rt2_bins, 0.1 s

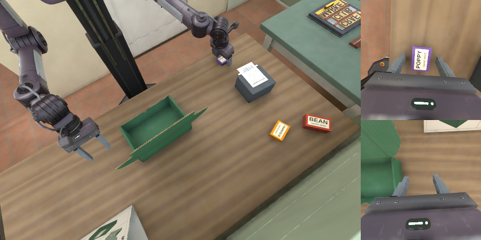R 468 -244 141, 43 2 -90, 5 -100 0, 60. L 318 435 19, -1 26 -97, 100 6 0, 77. Base. Camera 786 -39 732, -39 15 -91, 54 84 -9

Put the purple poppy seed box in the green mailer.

0 128 128 128 128 128 128 116 128 128 129 128 128 128 77 128 128 128
